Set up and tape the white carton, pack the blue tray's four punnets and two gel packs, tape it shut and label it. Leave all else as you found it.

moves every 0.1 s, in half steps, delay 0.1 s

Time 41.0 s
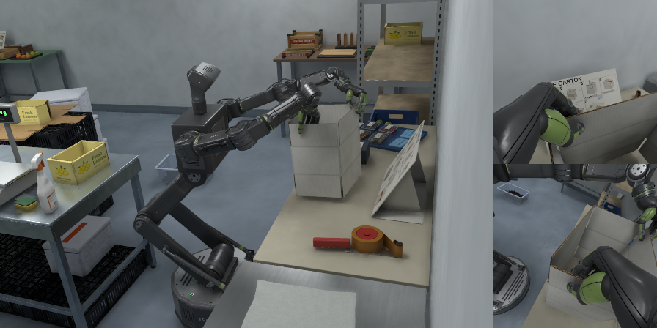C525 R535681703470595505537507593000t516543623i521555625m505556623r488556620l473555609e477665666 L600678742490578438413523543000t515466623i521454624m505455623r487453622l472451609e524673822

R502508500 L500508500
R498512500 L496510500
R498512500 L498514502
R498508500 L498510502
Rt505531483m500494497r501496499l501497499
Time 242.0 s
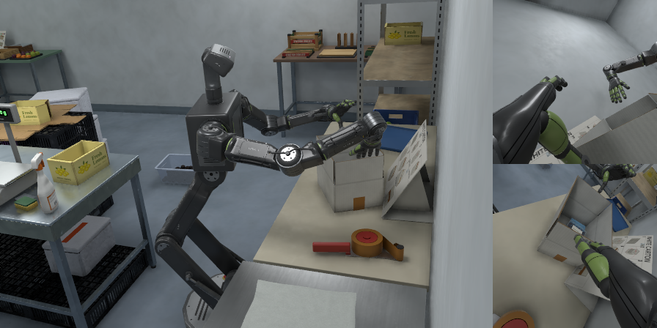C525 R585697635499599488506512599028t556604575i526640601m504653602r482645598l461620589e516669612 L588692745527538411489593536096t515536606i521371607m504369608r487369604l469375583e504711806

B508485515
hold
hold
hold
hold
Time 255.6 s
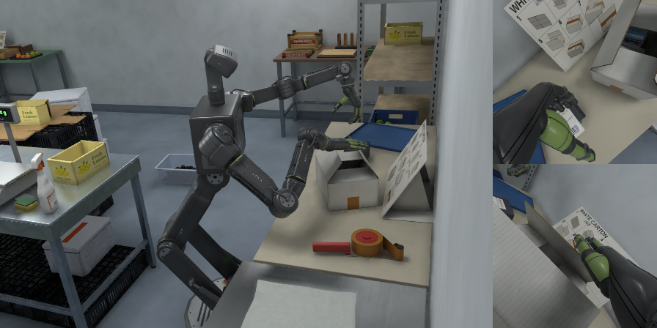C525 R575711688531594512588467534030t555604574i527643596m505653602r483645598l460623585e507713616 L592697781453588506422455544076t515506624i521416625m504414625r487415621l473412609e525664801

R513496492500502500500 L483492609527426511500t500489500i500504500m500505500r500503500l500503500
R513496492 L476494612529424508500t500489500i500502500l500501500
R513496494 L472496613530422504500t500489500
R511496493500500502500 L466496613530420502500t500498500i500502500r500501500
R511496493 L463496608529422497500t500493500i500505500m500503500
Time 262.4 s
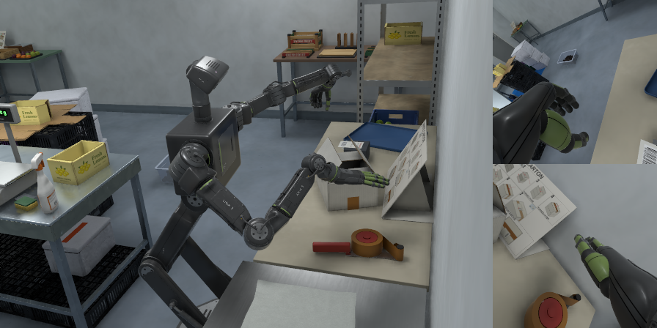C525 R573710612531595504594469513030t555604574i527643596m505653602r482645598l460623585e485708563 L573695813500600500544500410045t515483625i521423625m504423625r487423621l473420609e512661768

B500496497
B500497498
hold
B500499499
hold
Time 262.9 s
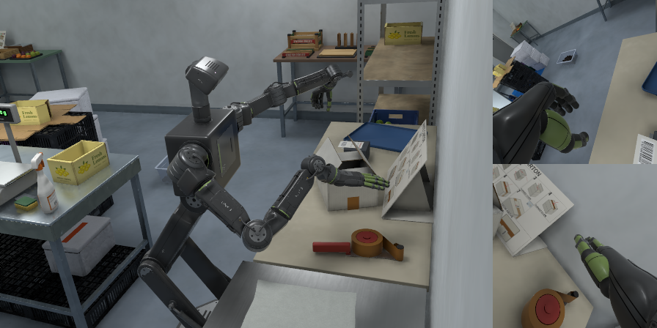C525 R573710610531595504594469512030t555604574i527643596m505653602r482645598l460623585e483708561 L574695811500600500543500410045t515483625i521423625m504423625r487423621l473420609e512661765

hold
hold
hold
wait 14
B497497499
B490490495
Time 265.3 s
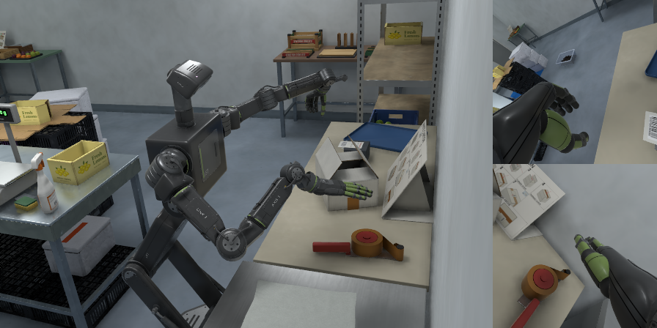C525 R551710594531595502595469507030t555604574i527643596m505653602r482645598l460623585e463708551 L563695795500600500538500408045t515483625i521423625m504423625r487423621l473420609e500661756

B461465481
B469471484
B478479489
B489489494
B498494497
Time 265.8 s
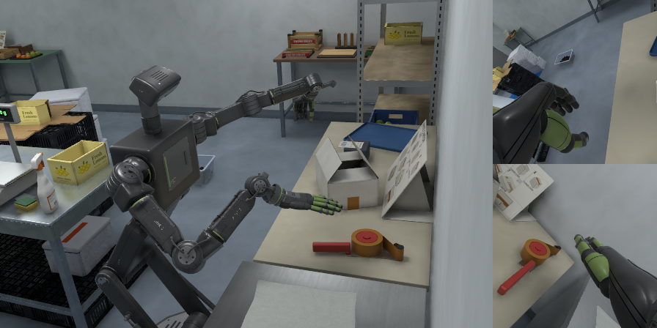C525 R526710578531595501595469502030t555604574i527643596m505653602r482645598l460623585e434708540 L549694778500600500533500406045t515483625i521423625m504423625r487423621l473420609e485661739

B503491494
B506482488
B508472481
B510463475
B512455469
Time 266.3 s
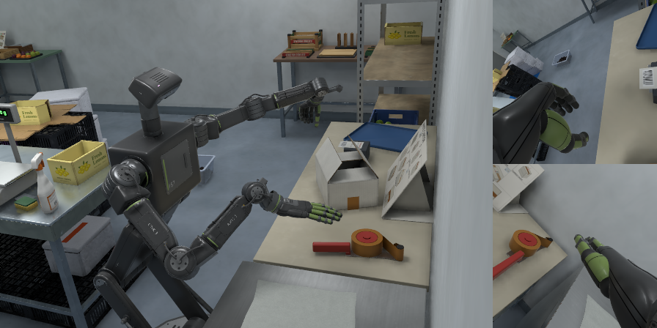C525 R523710563531595499595469497030t555604574i527643596m505653602r482645598l460623585e428708530 L556696762500600500529500404045t515483625i521423625m504423625r487423621l473420609e486661729

B514448465
B516443462
B517439459
B517436457
B517433455
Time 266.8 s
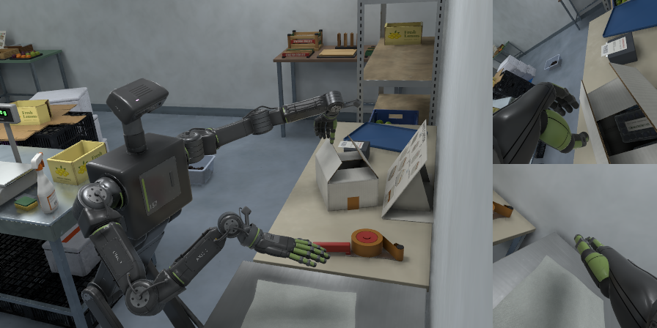C525 R506710515530595495594469484030t555604574i527643596m505653602r482645598l460623585e408708498 L566695707500600500515500401045t515483625i521423625m504423625r487423621l473420609e492661687

B517433455
B517436456
B517437457
B515442461
B514447464
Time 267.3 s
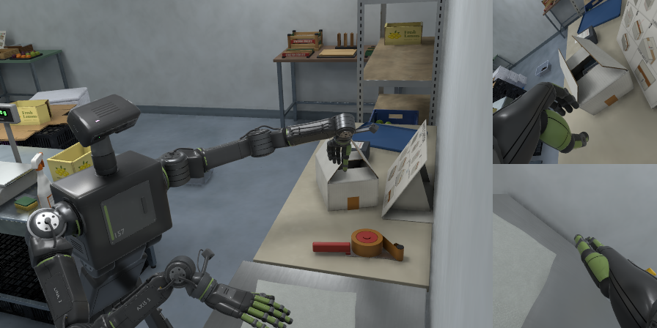C525 R476710463529595490590469469030t555604574i527643596m505653602r482645598l460623585e377708462 L567695642500600500498500400045t515483625i521423625m504423625r487423621l473420609e492661634

B513453468
B511461473
B509469479
B506478486
B503488492
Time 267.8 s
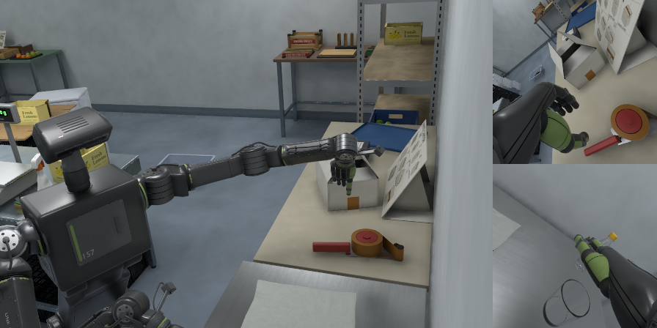C525 R453710433528595487586469459030t555604574i527643596m505653602r482645598l460623585e354708441 L562695602500600501488501401045t515483625i521423625m504423625r487423621l473420609e487661599

hold
hold
hold
hold
hold
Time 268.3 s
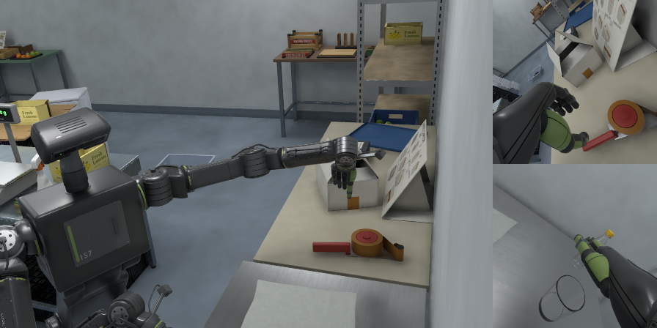C525 R452710432528595486586469459030t555604574i527643596m505653602r482645598l460623585e350708439 L563696600500600500487500401045t515483625i521423625m504423625r487423621l473420609e486661595

hold
hold
hold
hold
hold
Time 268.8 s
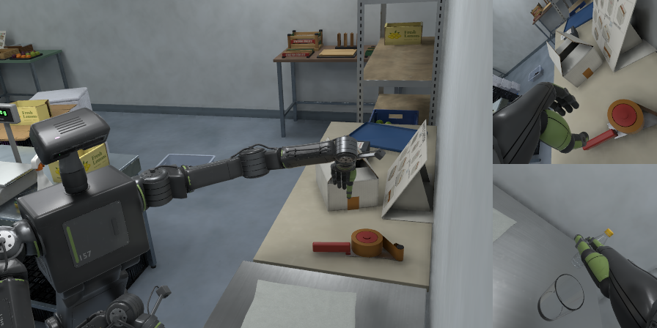C525 R452710431528595486586469459030t555604574i527643596m505653602r482645598l460623585e350708439 L562695599500600500487500401045t515483625i521423625m504423625r487423621l473420609e486661595

L490532499t500498500m500501500r500505500l500505500
L484568500t500493499i500503500m500502500
L484580502t500496500i500504500m500505500l500503500
L484576502t500495499i500503500m500502500r500501500l500501500
L486570500t500501500i500502500m500502500
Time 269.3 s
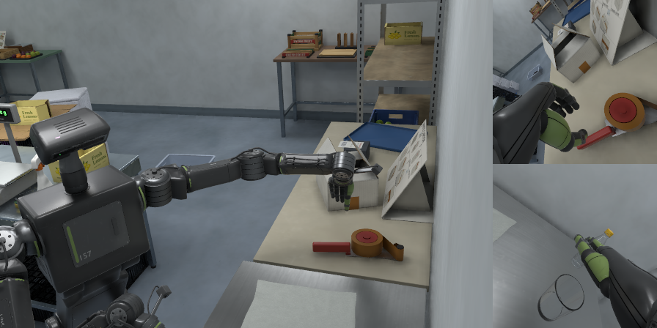C525 R452710431528595486586469459030t555604574i527643596m505653602r482645598l460623585e350708439 L560710599500600500487500401037t515478624i521426625m504426625r487427621l473425609e484665599

L488566499t500495500i500503500m500501500
L490564499t500502500i500501500
L490564499
L492560501i500499500
L492556501
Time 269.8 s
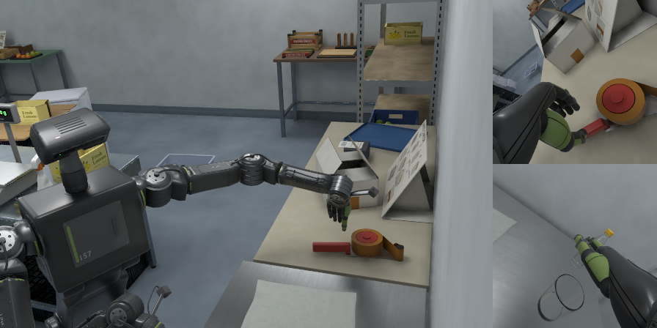C525 R452710431528595486586469459030t555604574i527643596m505653602r482645598l460623585e350708439 L558729599500600500487500401035t515478624i521428625m504427625r487427621l473425609e483669601

L494552499
L494548499
L496546500
L498544502
L500540502
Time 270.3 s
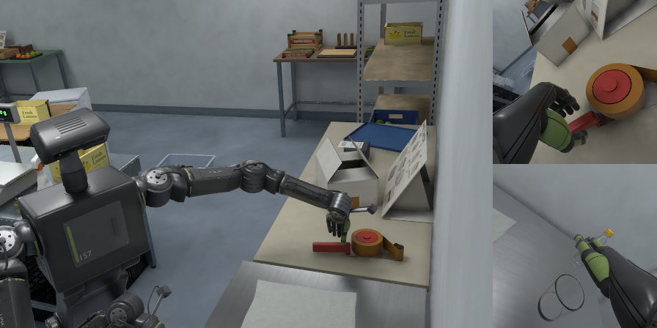C525 R452710431528595486586469459030t555604574i527643596m505653602r482645598l460623585e350708439 L558743599500600500487500401036t515479624i521428625m504428625r487427621l473425609e483674598

L500538500e505514474
L502534498
L504526499
L500516500
hold
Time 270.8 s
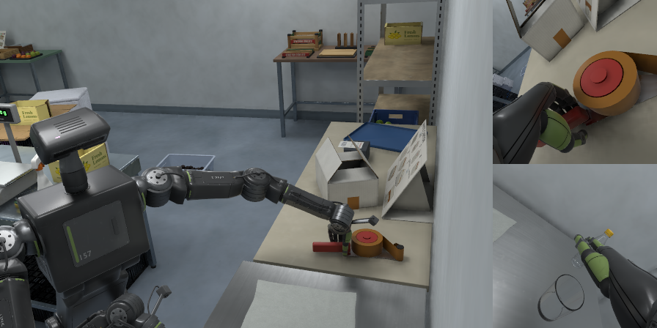C525 R452710431528595486586469459030t555604574i527643596m505653602r482645598l460623585e350708439 L559753599500600500487500401036t515479624i521428625m504428625r487427621l473425609e484679592

hold
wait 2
Lt500496500i500505500m500505500r500505500l500504500
hold
Lm500505500r500505500l500504500
Lt500497500i500505500m500505500r500505500l500505500
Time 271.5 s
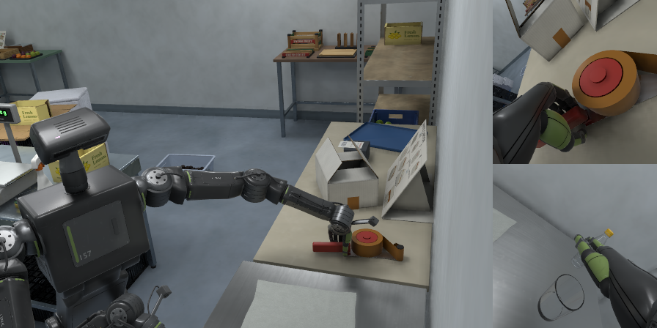C525 R452710431528595486586469459030t555604574i527643596m505653602r482645598l460623585e350708439 L559754599500600500487500401030t515476624i521431625m504431625r487431621l473428609e485679592

Li500505500m500505500r500505500l500505500
Lt500497501i500505500m500506500r500505500l500505500
Lt500497501i500505500m500506500r500505500l500505500
Lt499496500i500505500m500506500r500505500l500506500
Lt500498500i500501500m500501500r500506500l500507500
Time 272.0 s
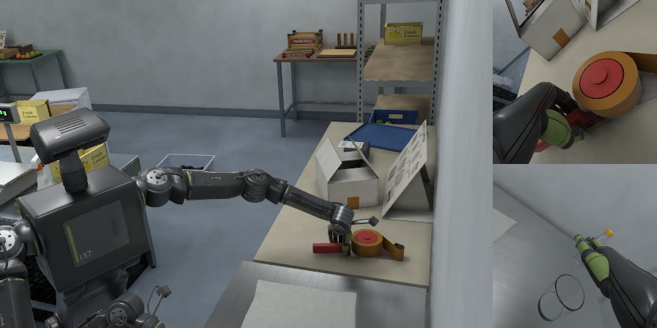C525 R452710431528595486586469459030t555604574i527643596m505653602r482645598l460623585e350708439 L559754599500600500487500401020t516473625i521437626m504438626r487438622l473435609e485679592

Lt501483495i500507498m500504498
Lt503467487i499515494m500508496r501504498
Lt505458479i499520491m500511494r501506497l500503499
L498494500t504460480i499520491
L498480502t504459480i499522490m501512494l501503499
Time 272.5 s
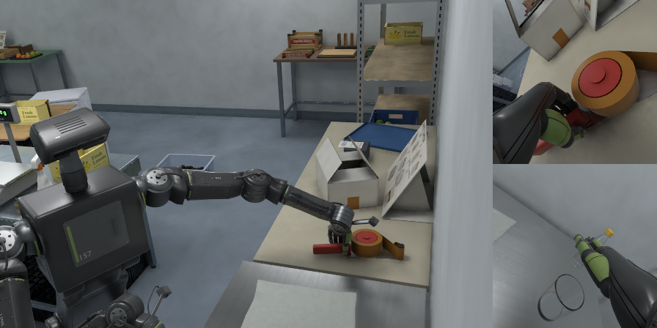C525 R452710431528595486586469459030t555604574i527643596m505653602r482645598l460623585e350708439 L559754599500600500487500401016t516471624i521439625m504440625r488441622l472442609e485679591

L496460501i498523490r501505498
L496444501i498524490
L496434501l500501500
L496420501t502462481i505526489m501513495r500503499l500501500
L496410500
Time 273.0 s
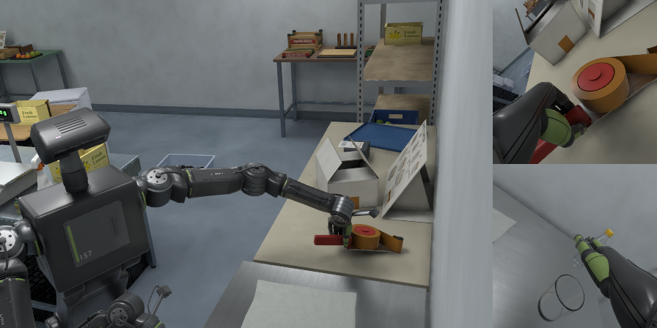C525 R452710431528595486586469459030t555604574i527643596m505653602r482645598l460623585e350708439 L559744599500600500487500401014t519468624i515437626m503440625r488443620l473444609e484675596

L496396500t499464482i505528488r500501500
L496386500
L498374500t498463481i504529487
L499372496500504498500t497464482i503528488r500503499
L503406474494516497500
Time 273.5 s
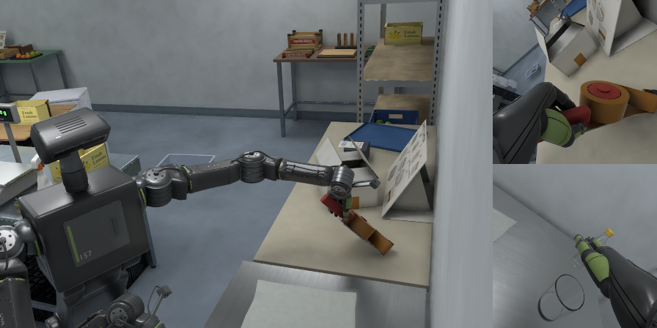C525 R452710431528595486586469459030t555604574i527643596m505653602r482645598l460623585e350708439 L559716599499600500487500401014t519468624i517437626m503440625r488444620l473445609e483667601

R498498500 L508448453491530495500
L511468441489540495500t498462481i497524489m501514493
L512466437489544495500
L509464429487548492500
R496496501 L506464422485552492500i495521491m500513494
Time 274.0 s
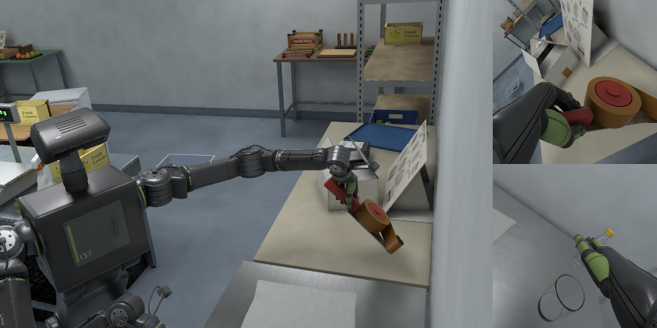C525 R452710431528595486586469459030t555604574i527643596m505653602r482645598l460623585e350708439 L562701587500600492460493409015t516470624i525440626m504440626r488445620l473444609e483663601

L501464413483558492500
L498464403483564492500
Re504500500 L489466394483568492500e500492502
L478466386481572494500t502460481i496522490l502501500
L466468381481576494500
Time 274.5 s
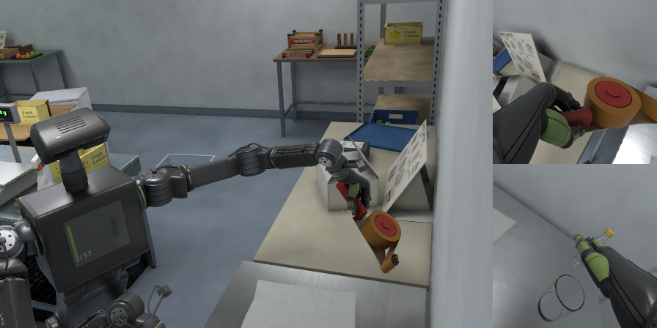C525 R452710431528595486586469459030t555604574i527643596m505653602r482645598l460623585e350708439 L563692561497598478417486447016t515470624i524440626m503440626r488445620l472444609e482662602

L457472374481578494500
L447476373480578496500
L439476372482580498500t505458480i489517492l501502499
R498498502 L436476377482578498500i489518491
L436478383482576500500t506458479i492520490e516504452
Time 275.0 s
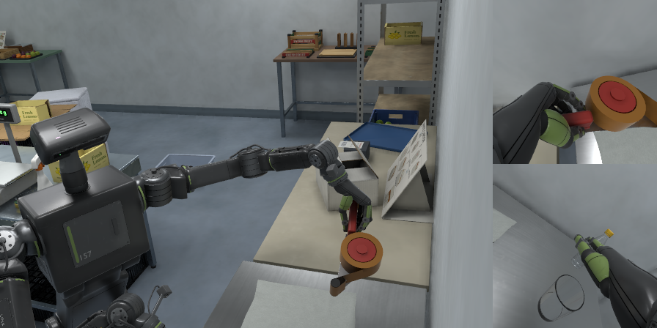C525 R452710431528595486586469459030t555604574i527643596m505653602r482645598l460623585e350708439 L551686527481594472403486518016t513472625i528443625m503440626r488445620l473444609e485663597

L437478392484572500500e517500440
L438476398484568502500t505461481m502514493r501504499l502500500
L441476408486560502500
R498498500 L445478419486556502500t502463482i505527489l499499500
L450480427488550503500
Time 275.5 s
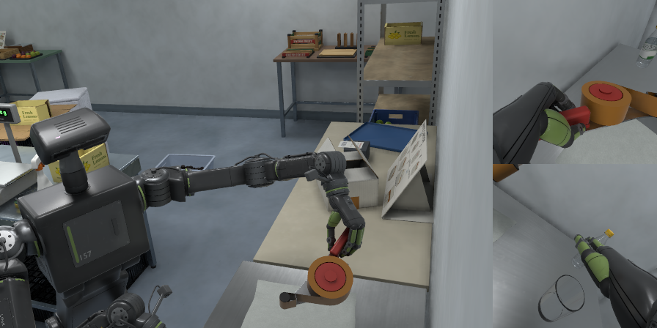C525 R452710431528595486586469459030t555604574i527643596m505653602r482645598l460623585e350708439 L534682498464591479435492575015t517468624i515437625m503440626r488446621l475445609e489663580

R498496502 L454482434488546503500
L457482438488542503500t499463482i504528488r500503499
L462482445490538503500
L474486467494524503500
Lt499462481i499526488
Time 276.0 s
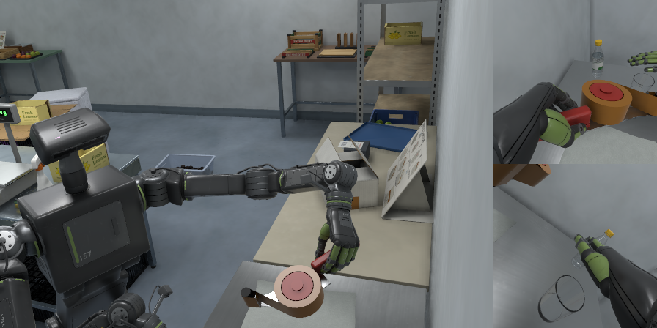C525 R452710431528595486586469459030t555604574i527643596m505653602r482645598l460623585e351708439 L523678480455589488472499596015t517469624i521438626m504440626r488447621l473444608e490662559

Lt500460480i497524489m500513494
hold
hold
Li494522490m501512494
Lt505458480i492518491
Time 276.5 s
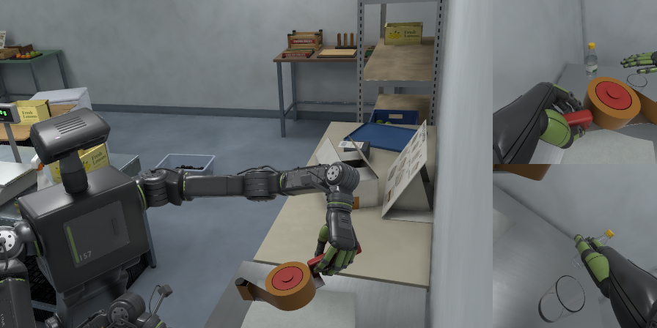C525 R452710432528595486586469459030t555604574i527643596m505653602r482645598l460623585e351708439 L522677479455588488475500597015t512472624i528443625m504441625r487447621l473444608e489662557

R494498497
Lt507457479i494519491m500511495
hold
Lt507459480i500522490m500512495r501504499
hold
